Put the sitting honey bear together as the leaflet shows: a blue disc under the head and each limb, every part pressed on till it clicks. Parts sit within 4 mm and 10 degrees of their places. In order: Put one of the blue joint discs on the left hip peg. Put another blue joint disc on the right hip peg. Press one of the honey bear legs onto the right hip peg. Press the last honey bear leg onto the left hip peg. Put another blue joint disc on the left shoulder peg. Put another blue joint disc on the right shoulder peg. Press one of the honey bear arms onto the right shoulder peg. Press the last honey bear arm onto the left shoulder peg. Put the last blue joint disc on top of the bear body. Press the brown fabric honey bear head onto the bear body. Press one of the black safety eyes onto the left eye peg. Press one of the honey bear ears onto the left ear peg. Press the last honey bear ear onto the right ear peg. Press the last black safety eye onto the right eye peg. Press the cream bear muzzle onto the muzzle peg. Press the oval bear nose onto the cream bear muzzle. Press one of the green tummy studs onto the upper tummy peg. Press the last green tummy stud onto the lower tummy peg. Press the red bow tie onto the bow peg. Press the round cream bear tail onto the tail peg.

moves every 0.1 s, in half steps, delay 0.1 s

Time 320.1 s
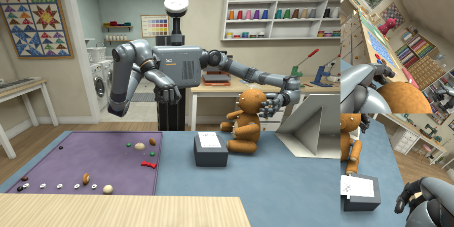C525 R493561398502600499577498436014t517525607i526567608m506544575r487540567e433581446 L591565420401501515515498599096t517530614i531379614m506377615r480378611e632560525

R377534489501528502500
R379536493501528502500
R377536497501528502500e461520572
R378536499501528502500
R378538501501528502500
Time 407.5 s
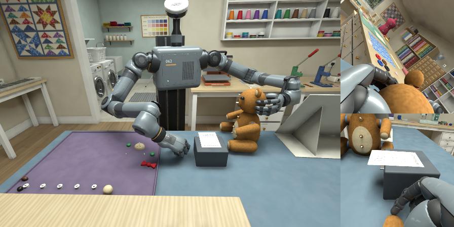C525 R510615400520587545591501458025t517514624i525568625m506544575r487540567e422583456 L592566420401501515515498599096t516520619i528407626m506402626r483407622e632562525

Rt500502500i500499500 Li500528499m499515500r497506500
Rt500507499i500494498m500500499r500500499 Li500529499m499515500r497505500
Rt500513498i499488496m500500497r500500497 Li500529499m499515500r497505500
Rt501517497i499485495 Li500529499m499515500r497506500
Rm500500497r500500497 Li500528499m499515500r497506500
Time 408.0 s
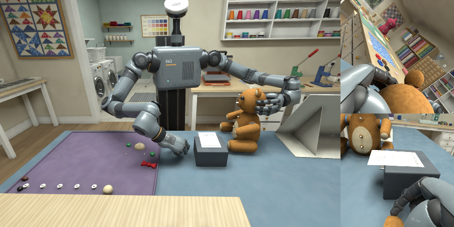C525 R510615400520587545591501458022t517516624i525566624m506544573r487540565e422583456 L592566420401501515515498599096t516520619i528407626m506402626r483408622e632562525

Rt501517497i499485496m500500497r500500497 Li500528499m499515500r497506500
Rm500500497r500500497 Li500529499m499515500r497504500
Rm500500497r500500497 Li500529499m499515500r497504500
Rm500500497r500500497 Li500529499m499515500r497504500
Li500528499m499515500r497505500
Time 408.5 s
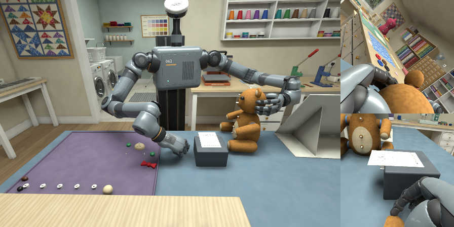C525 R510615400520587545591501458021t516517623i525566625m506544569r487540561e422583456 L592566420401501515515498599096t516520619i528407626m506402626r483408622e632562525

Rm500500497r500501497 Li500528499m499515500r497504500
Li500529499m499515500r497504500
Rm500500497 Li500529499m499515500r497503500
Rm500501498r500501499 Li500529499m499515500r497503500
Li500528499m499515500r497504500
Li500528499m499515500r497504501
Li500528499m499515500r497503501
R496490498498502501500 Li500529499m499515500r497504500
R487466498495506507500 Li500529499m499515500r497506500
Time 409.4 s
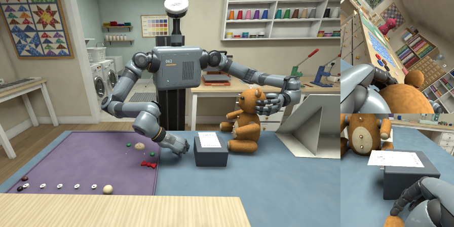C525 R510615400520587545591501458022t516517623i525566625m506545564r487542557e422583456 L592566420401501515515498599096t516520619i528407626m506402626r483408622e632562525

R475452495489510512500t504511499i499489497m500500499r500501499 Li500528499m499515500r497506500
R466454494483512517500t504509499i499490497 Li500528499m499515500r497504500
R459464492480514522500t504511499i499488497 Li500529499m499515500r497504500
R457470489479516525500t503513498i499487496 Li500529499m499515500r497504500
R454478489479516525500t502515497i499486495 Li500529499m499515500r497504500
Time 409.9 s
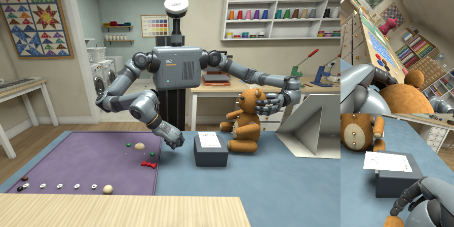C525 R502606398511594532586507449022t517517624i525566625m506545563r486543556e414577457 L592566420401501515515498599096t516520619i528407626m506402626r483408622e632562525

R453482490479516525500t502517497i499484494 Li500528499m499515500r497504500
R451486489478514527500 Li500528499m499515500r497503500
R451488489478514527500i499485495 Li500528499m499515500r497503500
R450492487479516525500 Li500529499m499515500r497503501
R450494487479516525500 Li500528499m499515500r497503501
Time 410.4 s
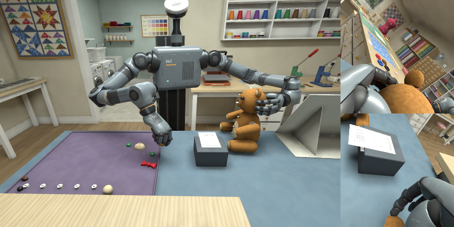C525 R488601395490599512574515435021t516517623i525566625m506545563r486543556e406570459 L592566420401501515515498599096t516520619i528407626m506402626r483408621e632562525

R448496489478514527500 Li500528499m499515500r497505500
R450496487477514525500t504515498i499486496 Li500528499m499515500r497506500
R450500487478516527500t504516497i499485495 Li500529499m499515499r497506500
R448502489478516527500t503512499i499489497 Li500529499m499515499r497504500
R449504486479514525500t503513498i499487496 Li500529499m499515500r497504500
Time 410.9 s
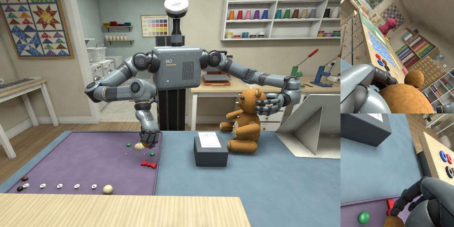C525 R473600391467594495559517421022t517517623i525566625m506545563r486543556e401565462 L592566420401501515515498599096t516520619i528407626m506402626r483408622e632562525

R449506486479516525500t502512499i499489497 Li500528499m499515500r497504500
R450510487478516527500t502510499i499491498 Li500528499m499515500r497504500
R450512487478516527500t502508499i499492498 Li500528499m499515500r497504500
R453514488478514527500i499492498r500500501 Li500528499m499515500r497503500
R456518488478514527500m500500501 Li500529499m499515500r497503500
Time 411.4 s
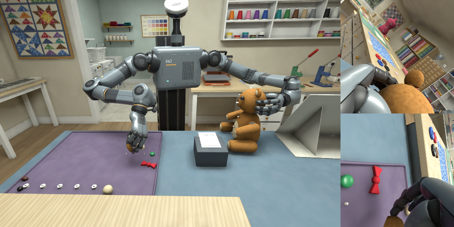C525 R458601387444581484543512411022t517517624i525567625m506545563r486543556e399563464 L592566420401501515515498599096t516520619i528407626m506402626r483408622e632562525

R457524487479516525500 Li500528499m499515500r497503500
R461530488479516525500t501509499i499490497 Li500528499m499515500r497503501
R468534490480512522500i499491498 Li500528499m499515500r497503501
R479536494485510516500t501510499i499490497 Li500528499m499515500r497505501
R489534496492506509500t501508499i499492498 Li500528499m499515500r497506500
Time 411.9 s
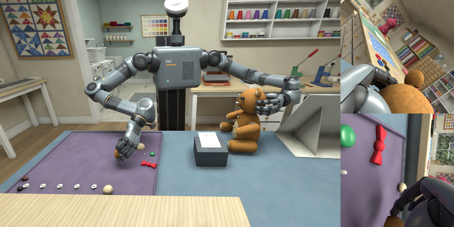C525 R446607384424561479528502404022t517517624i525566625m506545564r486543557e400567465 L592566420401501515515498599096t516520619i528407626m506402626r483408622e632562525

R496526498497502505500 Li500529499m499515500r497505500
R498516501 Li500529499m499515500r497505500
Li500528499m499515500r497506500
Li500528499m499515500r497506500
Li500529499m499515500r497505500
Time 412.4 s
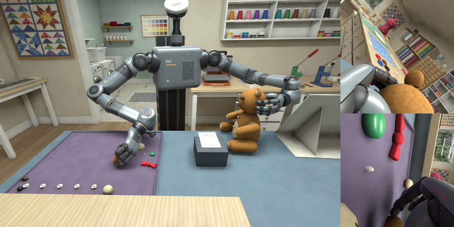C525 R445613383421557479526500403022t517517624i525566625m506545564r486543557e402570465 L592566420401501515515498599096t516520619i528407626m506402626r483408622e632562525

Li500529499m499515500r497504500
Rt501504500i500496499 Li500528499m499515500r497504500
Rt500499500i500499500 Li500528499m499515500r497504500
Ri500501500 Li500528499m499515500r497504500
Rt500499500i500502500 Li500529499m499515500r497504500
Rt500498500i500503500 Li500529499m499515500r497504500
Rt500497500i500503500 Li500528499m499515500r497504500
Rt500493500i501511500m500499504r500498504 Li500528499m499515500r497503500
